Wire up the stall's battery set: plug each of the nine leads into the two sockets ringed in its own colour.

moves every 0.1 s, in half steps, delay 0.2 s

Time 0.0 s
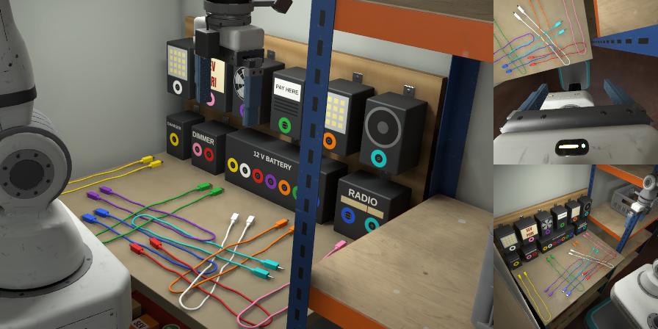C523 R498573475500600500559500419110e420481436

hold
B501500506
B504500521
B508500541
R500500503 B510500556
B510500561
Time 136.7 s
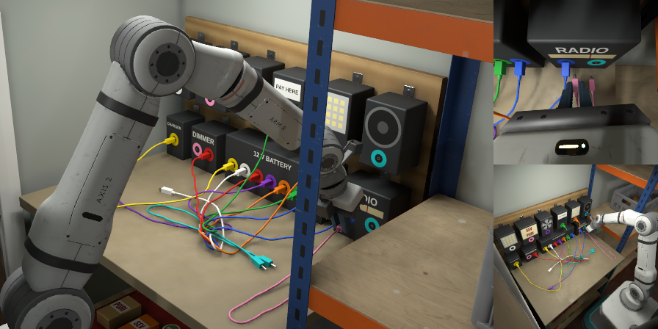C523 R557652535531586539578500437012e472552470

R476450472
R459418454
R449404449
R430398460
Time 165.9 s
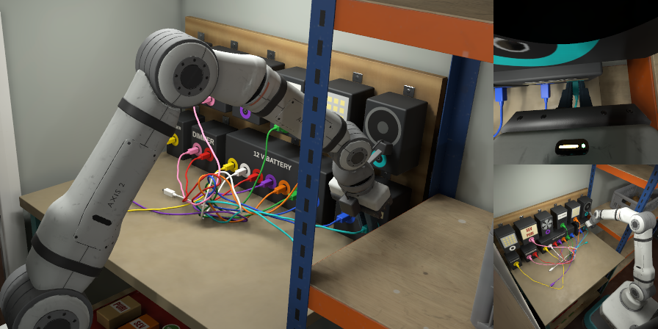C523 R571652535533588534571501429012e480557473

hold
R498498499
R497494498
R487474488
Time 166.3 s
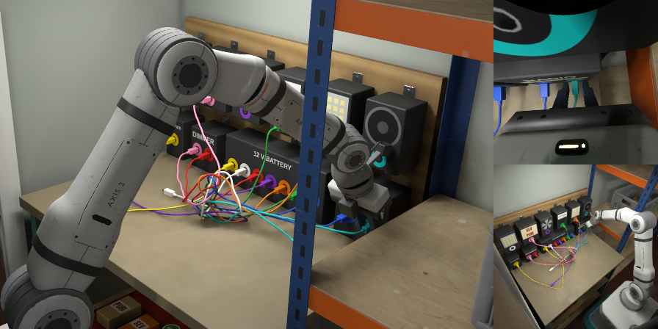C523 R571652534534587535571501429026e480557473

R472452474
R445434453501506498500
R423430439500512500500
R405426440498520499500
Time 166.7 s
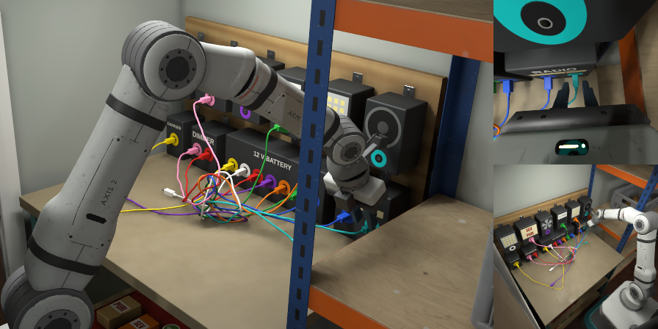C523 R567646531535587535571501429026e476554470

R400424450498530499500
R402432464500542500500
R414444475499552502500
R439470491499562502500
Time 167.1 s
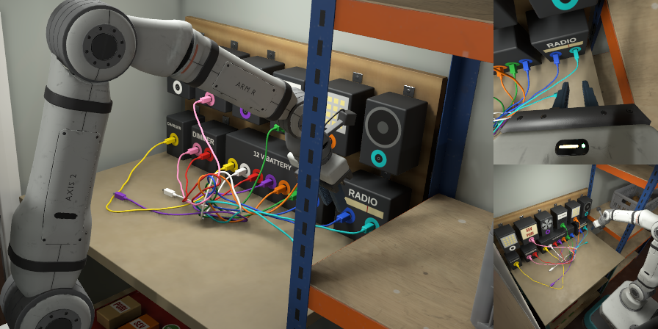C523 R548631519541586529558500418026e454545458

R461492505498568499500
R480514517500570500500
R490524523500570500500
R500534527500570500500
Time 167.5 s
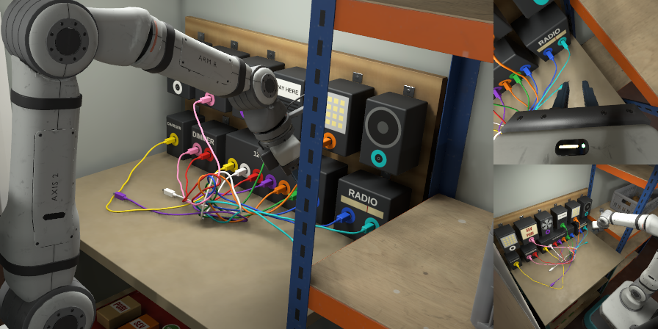C523 R536626518549587509517500402026e442543453

R503536530500570500500
R501536528500562500500
R502534524500554500500
R502534521501548498500
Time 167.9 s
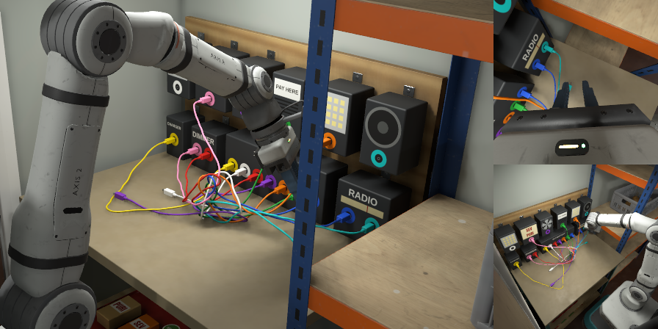C523 R535632524547587484469500405026e451545465

R502536521501546498500
R500542520500542500500
R500546520500538500500
R501548516500530500500
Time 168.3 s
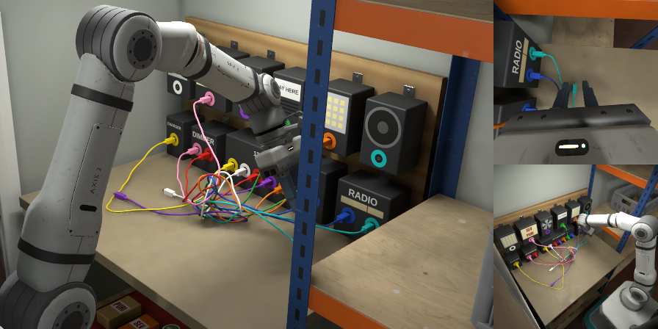C523 R536640528540587469439500421026e459550478

R499548512500522500500
R500548507500514500500
R500544503500508500500
R500528500
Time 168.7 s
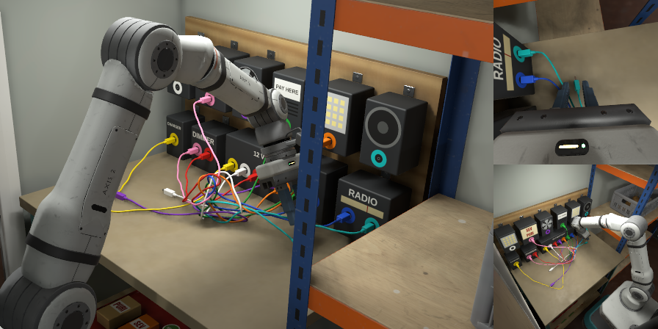C523 R535650531533587462424500435026e466556487

hold
R500502500
hold
hold
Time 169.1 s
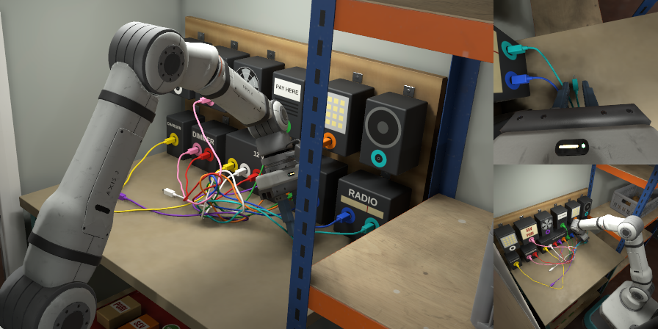C523 R536655532532587461423500437026e468558490

hold
hold
R498502499502500501497
R500512497513498510500
R499522494523496520500
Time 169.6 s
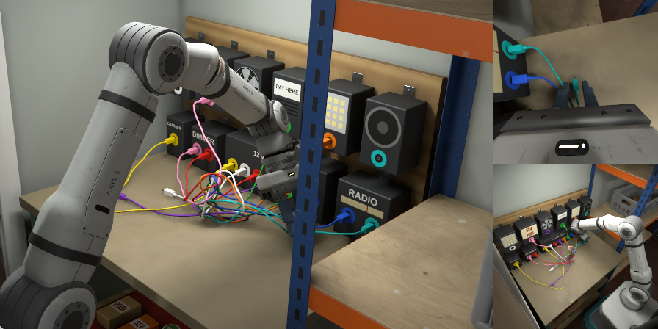C523 R536655532532587461423500436026e468558490

R502526494524494521497
R501528496518496516500
R502528501510498510500
R502524501
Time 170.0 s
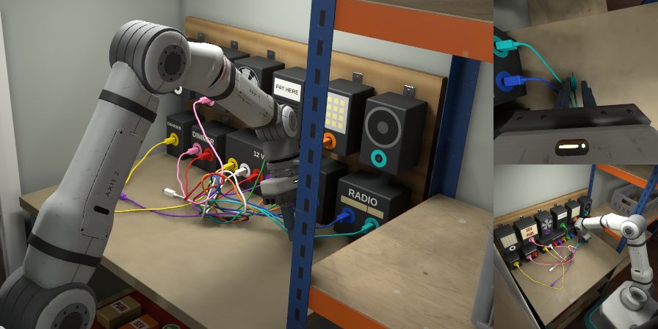C523 R536658531524593473424500435021e469557486

R500514503
hold
hold
hold
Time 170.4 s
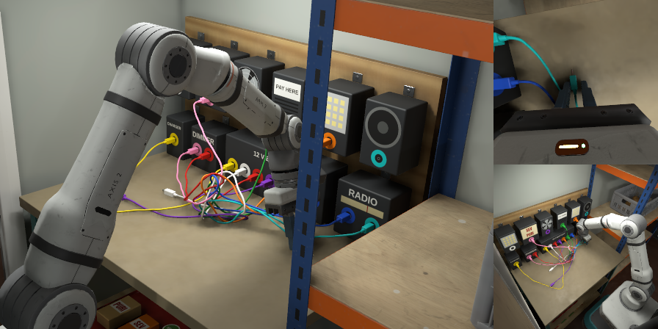C523 R536663531520595477425500434021e471558486

hold
R503500500500494500500
R506500499500490500479
R506500499500492500500
R503498500500496500500
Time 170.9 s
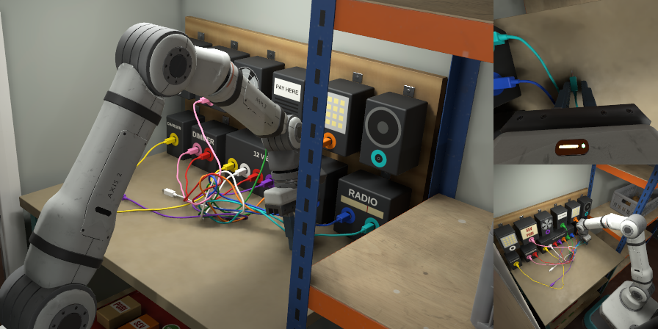C523 R536663531520595478426500433021e471558486

hold
hold
hold
R500498500
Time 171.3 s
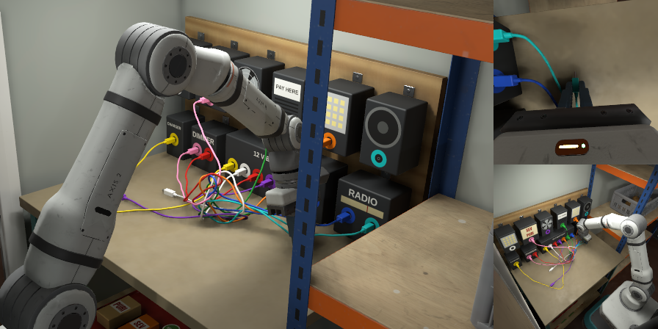C523 R537663531521595479429500430012e471558486

R500488500
R500472500
R498456499
R500448500
R500458500
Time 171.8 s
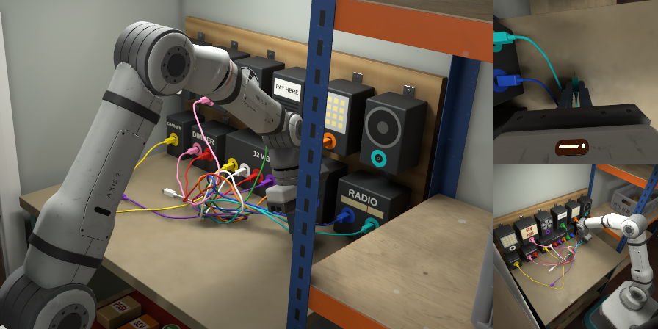C523 R537660531521595478429500430012e470557485

R500474500
R500490500
hold
hold
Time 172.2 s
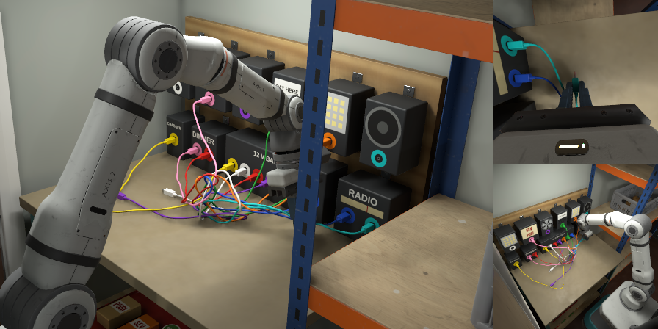C523 R537652531521595479429500430012e468555482

R485490476498490499500
R471480453496478495500
R473460440496458492500
R490450447493440490500
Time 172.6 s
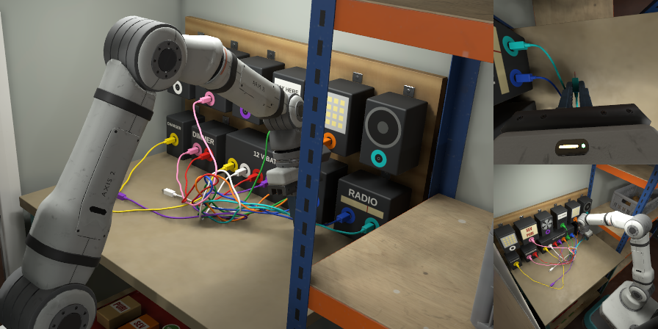C523 R536652530522595478430500428012e467554481

R512442461492430487500
R528440476494428485500
R542438491496428485500
R550440500496428485500
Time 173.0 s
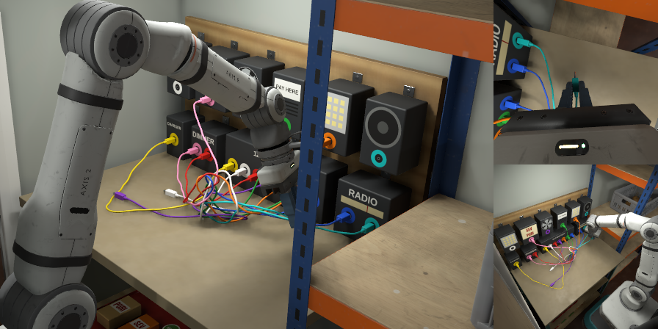C523 R534642519536592486462501407012e455546467

R552438507499428484500
R552440511502428484500
R550442513505430486500
R549446515505434486500
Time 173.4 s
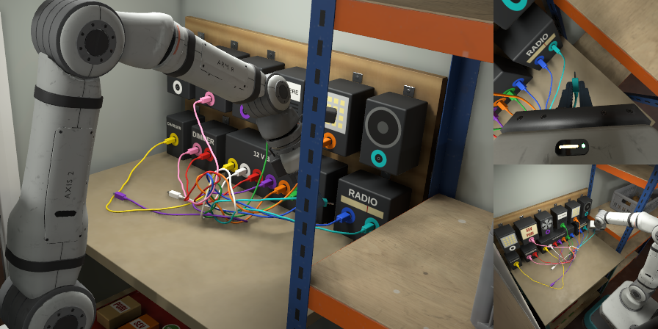C523 R543629519548587506512500401012e449544459

R558452523507440488500
R567462538507444488500
R565478547506458492500
R553494545504478495500
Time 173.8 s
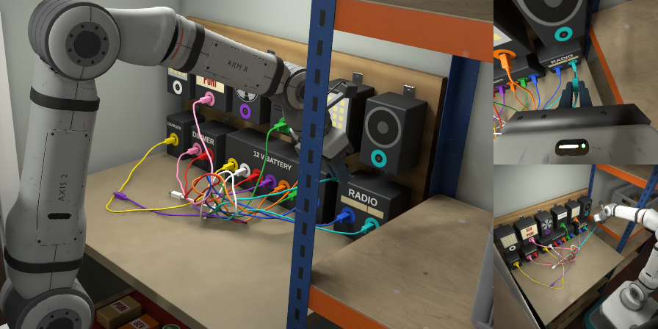C523 R554618522547582532555501417012e450544456

R533502530501492498500
R515502514
hold
R498498499
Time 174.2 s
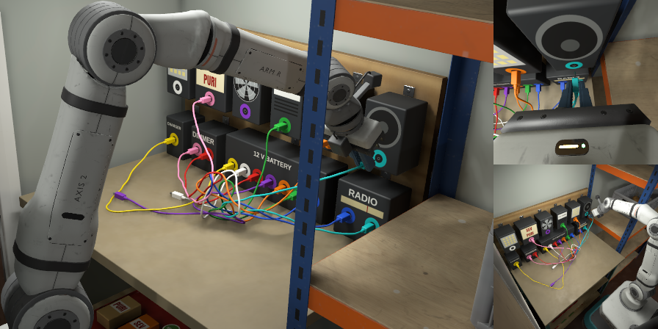C523 R565616530543579543570501429012e461547461

hold
hold
hold
R504498505499500502500
R508498509496500502500
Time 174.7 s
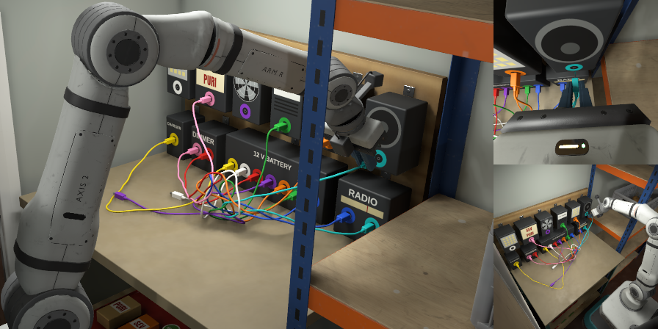C523 R565616531543579543571500429012e461547461

R512500511
R512498511499500502500
R510498510
R512500511
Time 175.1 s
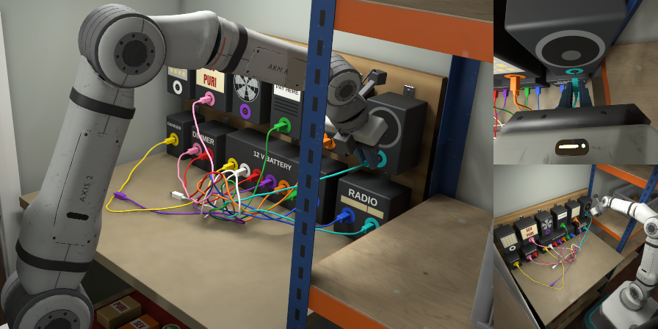C523 R567616532542581542571500429012e463548463

R512500511
R513500512
R515500514
R516500515
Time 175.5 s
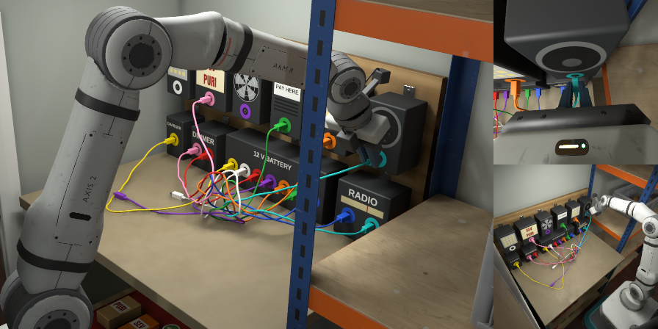C523 R568616534541581541571500429012e465548464

R513500512
hold
hold
R505500504
R500500497502500497514
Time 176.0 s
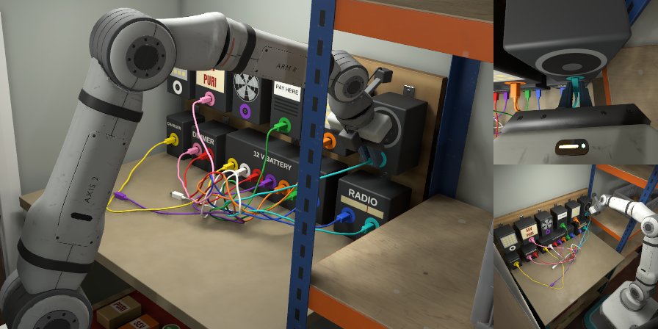C523 R569616535541582541571500429012e467549465

R498500496
hold
hold
R498500499
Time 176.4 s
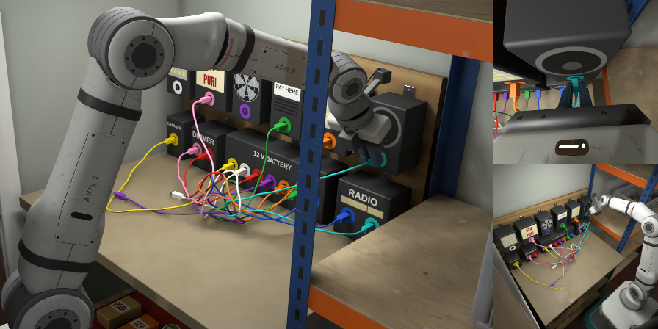C523 R569616534542581542571500429017e466549464

hold
R497496498
R485480486
R467464467
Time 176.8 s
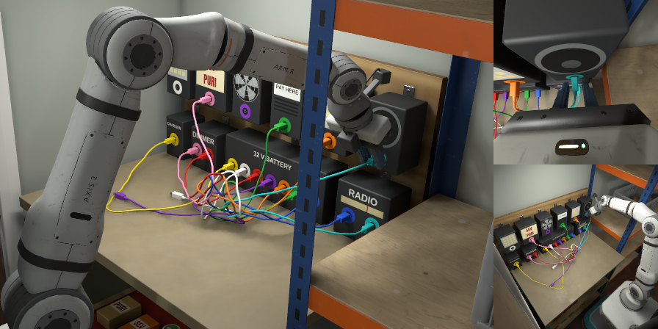C523 R569616534542581542571500429026e465549464

R440468440
R417488417
R400502410
R392506421499496502496
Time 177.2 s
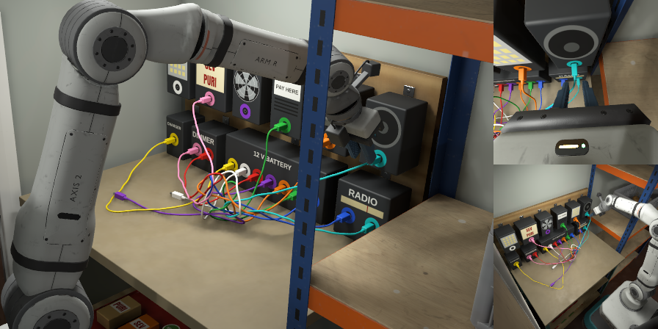C523 R560611525542580542571500429026e457546459

R383510472498476503500
R378512528496454505493
R380514572495438504500
R382512589496432502496
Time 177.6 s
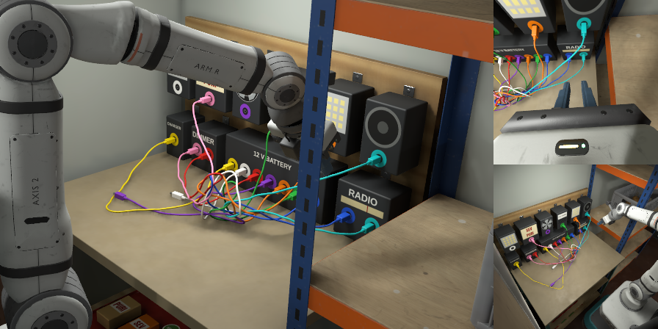C523 R537612514537581546578500437019e437542448

R386510597496428502500
R390510600496426502497
R391510601496426502500
R391510598496426502500
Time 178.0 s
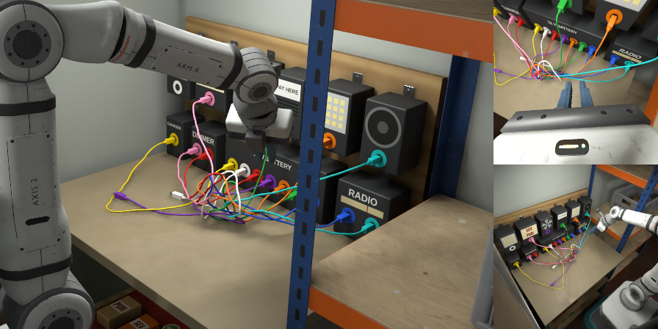C523 R514614532512583554598499479012e434542446

R391510598496426502500
R392512596497426500496
R394514598497428500500
R396520594497430500495
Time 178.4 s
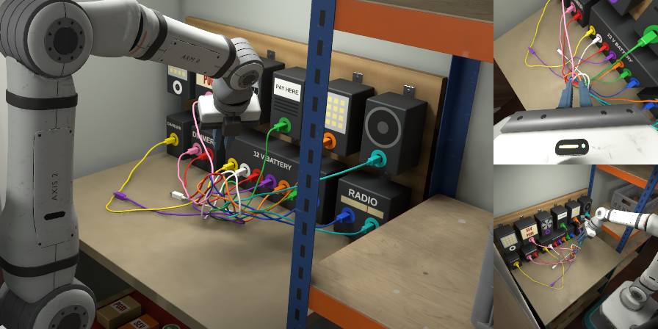C523 R492616551484585550595500530007e440542453

R402534594498432499500
R412552589498438499500
R440582573498456499500
R469606554500474500500
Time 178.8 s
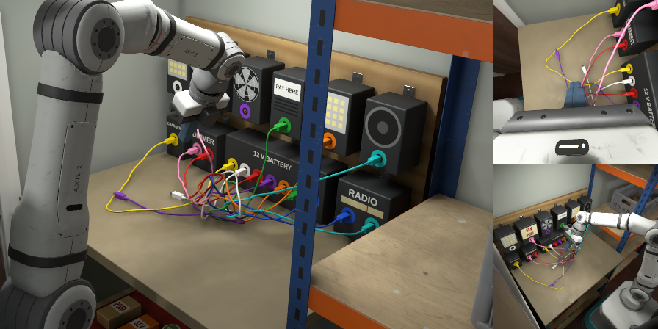C523 R471622570464586536571500571000e447545468

R490616533
R497610520
R500592510500500500500
R500568503
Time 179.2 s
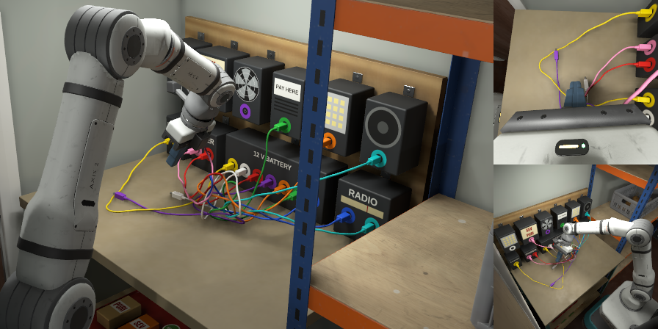C523 R465643580459587529558500581000e453552485

R500538500
hold
hold
hold
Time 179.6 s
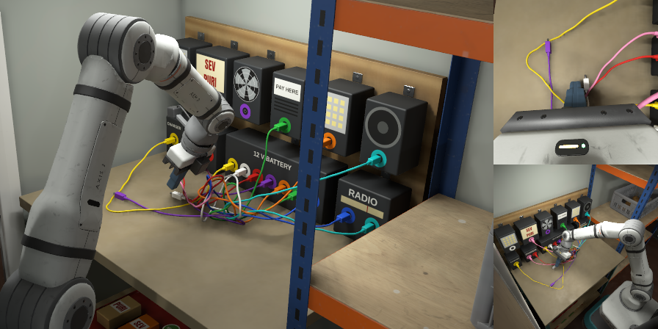C523 R465655581459587529558500581000e456555492

R498514506495500494500
R497528510491502486500
R503528520491502486500
R510516523493502492500
R519508524
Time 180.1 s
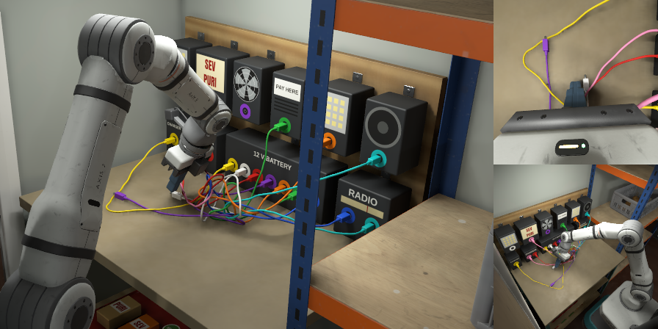C523 R465658582464589526558500581000e455556494

R519504522498500499522
R512500514
hold
hold
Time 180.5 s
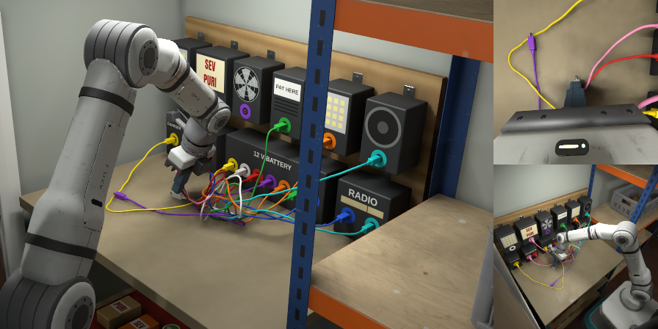C523 R468660586467591524559500581000e456559498

hold
hold
R500502500
R500508497
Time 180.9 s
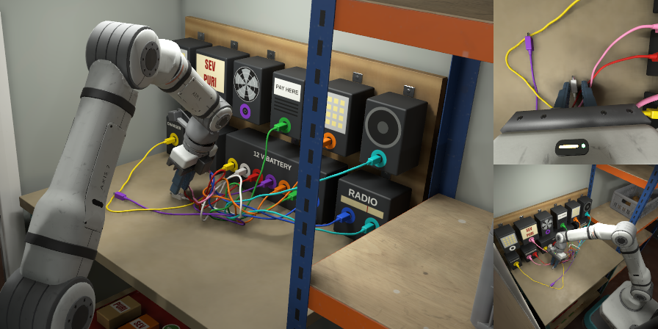C523 R469660587467591524559500581022e457560499

R496514495
R496518495
R497518498
R500512500
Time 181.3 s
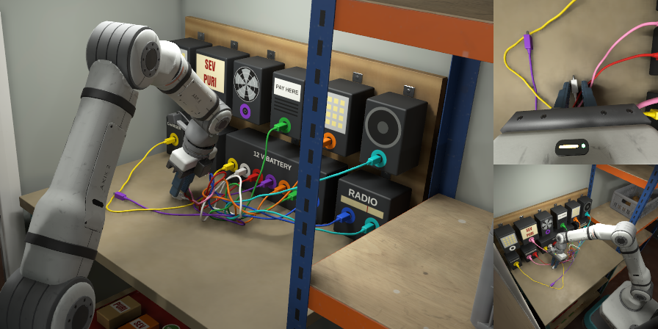C523 R468662587467591524559500581022e457560499

hold
hold
R500502500511500516500
R498498499520500527478
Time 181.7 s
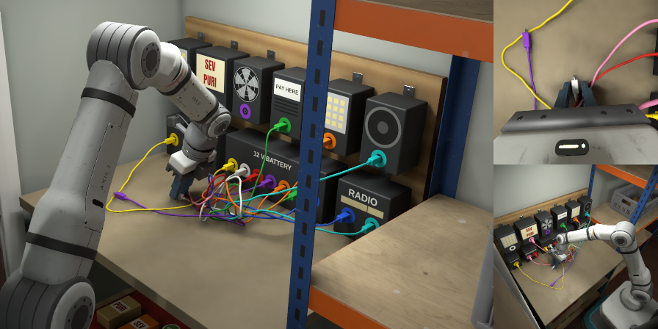C523 R468663587467591524559500581022e457560500

R500498500516500522500
hold
R497500500
hold
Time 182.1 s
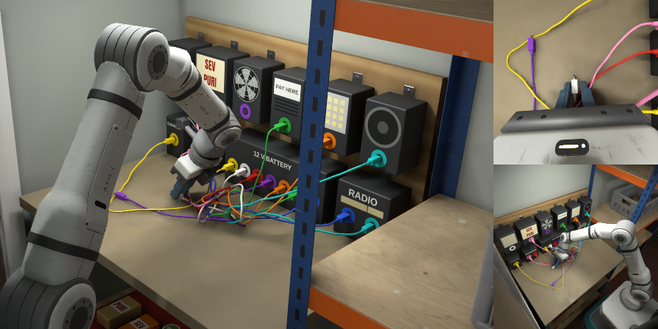C523 R468662587457584532559499581015e460561499

hold
R500498500
R500488500
R500476500
R500462500
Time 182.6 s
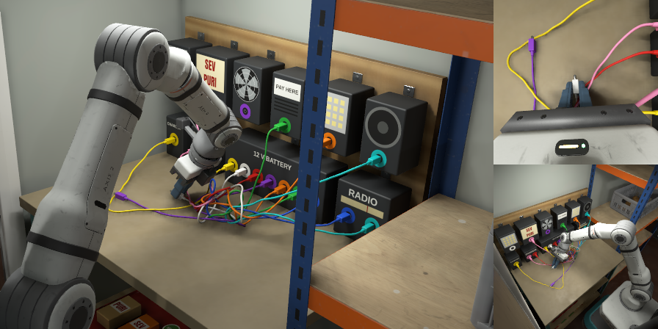C523 R468662587456584532559500581012e460561499

R500454500
R500462500
R500476500
R500490500
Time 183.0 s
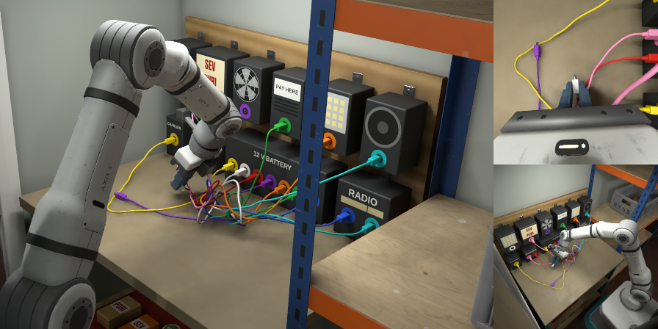C523 R468656587456584532559500581012e459559496

hold
hold
hold
R500496500
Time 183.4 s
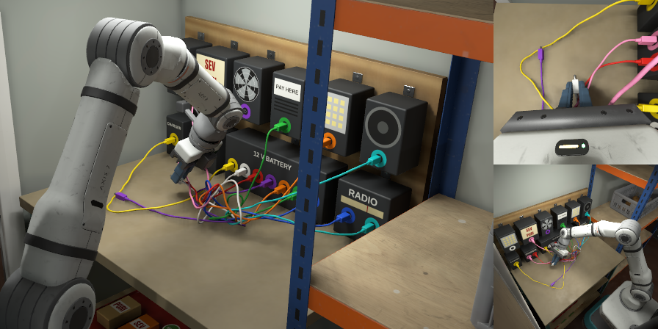C523 R468653586456584532559500581012e458558495

R500484500e502486501
R500468500e502468501
R500452500e500456500
R500444500e500454497
R500448500e500456497
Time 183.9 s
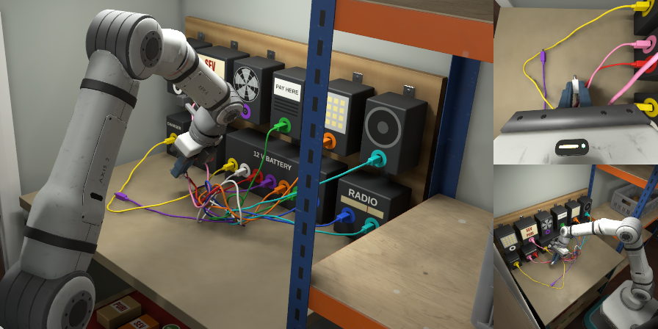C523 R468648586456584532559500581012e458555495

R500456500e500458500
R500460500e502458501
R500456500e502456501
R500454500e500456500
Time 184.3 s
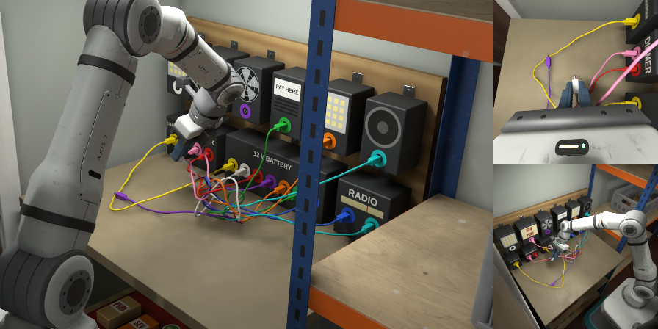C523 R468638587456584532559500581012e458545494

R500458500e502458501
R500466500e502460504
R498480499e504470505
hold
